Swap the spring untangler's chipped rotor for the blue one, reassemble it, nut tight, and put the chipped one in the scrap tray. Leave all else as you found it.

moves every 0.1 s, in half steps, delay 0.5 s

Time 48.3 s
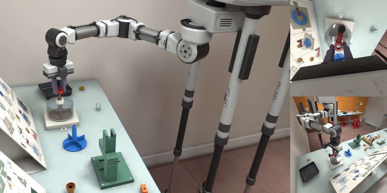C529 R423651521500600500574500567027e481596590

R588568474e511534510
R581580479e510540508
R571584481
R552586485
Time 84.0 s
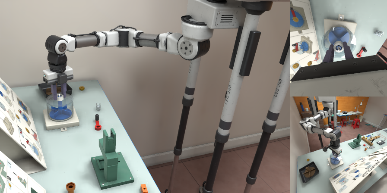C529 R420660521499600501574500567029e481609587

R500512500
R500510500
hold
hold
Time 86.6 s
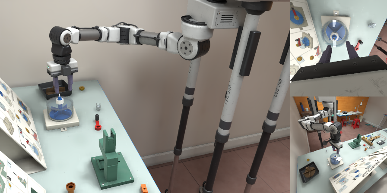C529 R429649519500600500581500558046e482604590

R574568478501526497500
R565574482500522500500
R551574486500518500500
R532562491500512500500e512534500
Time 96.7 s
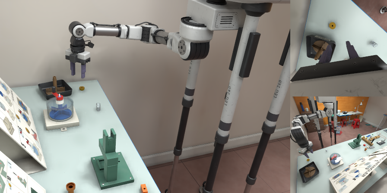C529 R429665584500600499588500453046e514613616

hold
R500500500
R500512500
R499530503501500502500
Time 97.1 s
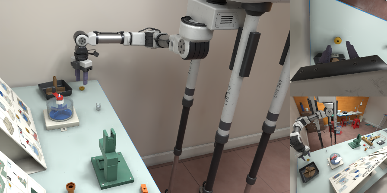C529 R430676592500600499579499438046e517617616

R499540503
R498536501
R500524500
R500512500
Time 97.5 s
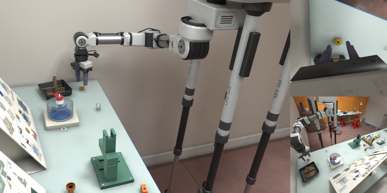C529 R430677592501600500578499438046e516617616

hold
hold
hold
R500500500500500500460
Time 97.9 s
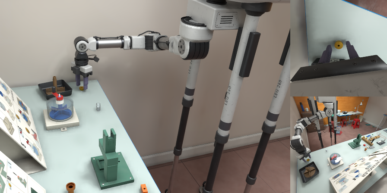C529 R430684593500600500578500438046e517621615

R500500500500500500460
R500500500500500500460
R500500500500500500463
hold
hold
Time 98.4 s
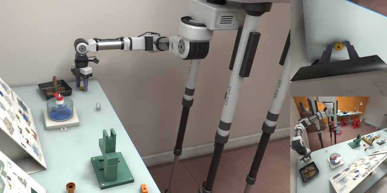C529 R430685593500600500578500438046e517622615

R500496500
R500488500
R500470496500482500500e499480506
R500448488500450500500e497464509
R499434479500420500500e491454508
R497434469500402500500e486454504
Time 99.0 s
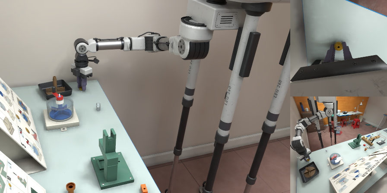C529 R430685593500600500578500438024e517622615

R495440463500396500500e484458501
R494450461500392500500e482464497
R496456460500392500500e483468496
R496460457501392502500e482472495
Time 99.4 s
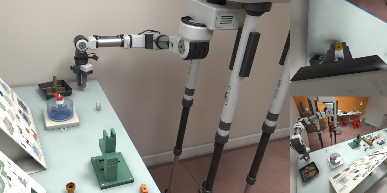C529 R430678591500600500590500457024e516615616

R495464458501392502500e481474493
R495468458502392499500e480474491
R494470461502392499500e479478490
R496472460501392502500e482484490
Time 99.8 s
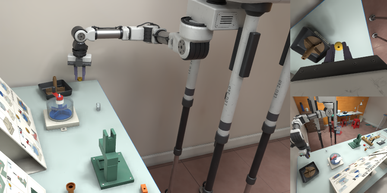C529 R429666584500600500595500530024e512607616

R495472458501392502500e482480490
R496474460501392502500e477484486
R496476460502392499500e476486485
R496476460502392499500e480482487
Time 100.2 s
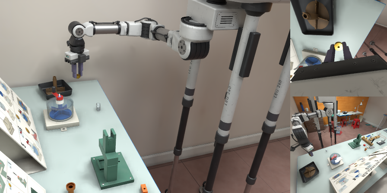C529 R428659576500600500556500583024e509603615

R496478457501392502500e479488485
R495478456501390502500e479486485
R495478458501390502500e478484484
R495482458500392500500e475492483
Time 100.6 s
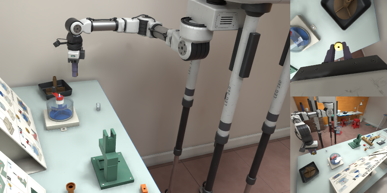C529 R427654568499600500482500598024e505600613

R493480457500392500500e475494480
R495482456501392502500e474494479
R496482453501392502500e477488479
R496482453501392502500e476488477
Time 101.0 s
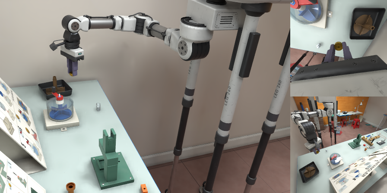C529 R426649559499600500413499549024e499596609

R495484451501392502500e475490476
R494482449501392502500e474494474
R493484445501392502500e472496471
R493488441501392502500e468498466
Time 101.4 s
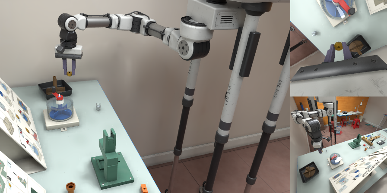C529 R424645550500600500403500475024e494594605

R492492436501392502500e469496463
R493498431501392502500e466498458
R493508438501404502500e470502460
R493520452501426502500
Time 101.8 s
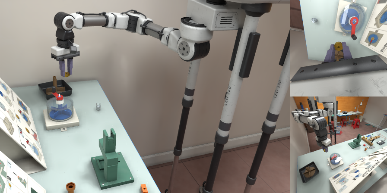C529 R423641539499600500448499415024e489593599

R497528473500452500500
R498512489500478500500
hold
R500500500500500500500
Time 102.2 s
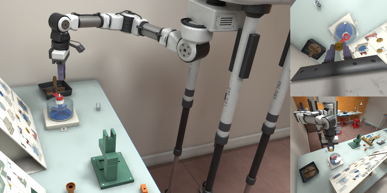C529 R422640528500600500513500401024e483592593

hold
R500514500
R500534500
R500546500
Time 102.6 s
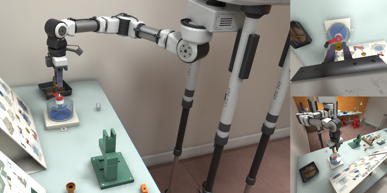C529 R421644521499600500549500413024e480594589

R500542500
R500532500
R498522501
R500516500
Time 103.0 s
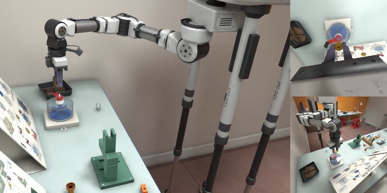C529 R421646521500600500549500413024e480596589

hold
hold
R501504502499546498500e502494503
R501504502499592498500
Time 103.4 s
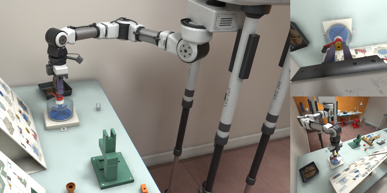C529 R421654521500600500549500413024e480600589

R501504502499616498500
R501504502498618497500e499508498
R503504501498618497500
R501504502499618498500e499506498
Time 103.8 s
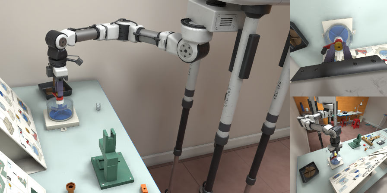C529 R421654521499600500549500413024e480601589

R501504502499618498500e500504500
R501504502499618498500
R501504502498618497500e500504500
R501504502499620498500
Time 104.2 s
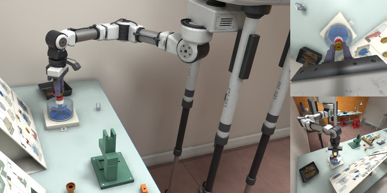C529 R421655521499600500480500402024e480601589

R501504502499620498500
R501504502499618498500e500504500
R501504502499618498500
R501506502499618498500
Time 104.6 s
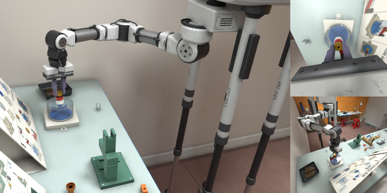C529 R421655521500600500409500458024e480601588

R501506502499618498500e500506500
R503506501498618497500
R503506501498620497500
R503506501498618497500e504512502
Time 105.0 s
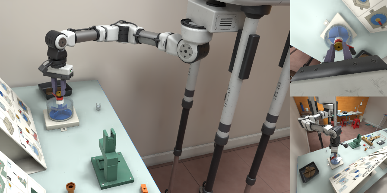C529 R421655521500600500408500539024e480602588

R503506501499618498500
R501506502499618498500e500504500
R501506502498618497500
R503506501499618498500
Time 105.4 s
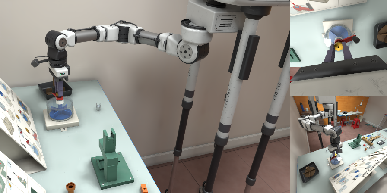C529 R421655521499600500457499590024e480603588

R503506501499620498500e503514501
R503506501499620498500
R501506502499618498500e504510502
R501506502499612498500
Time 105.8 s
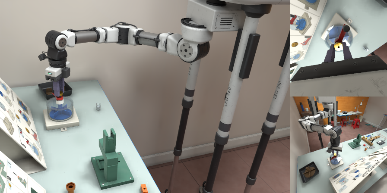C529 R421655521500600500547500588024e480605588

R501506502499584498500
R503506501499550498500e500504500
R503506501499522498500
hold
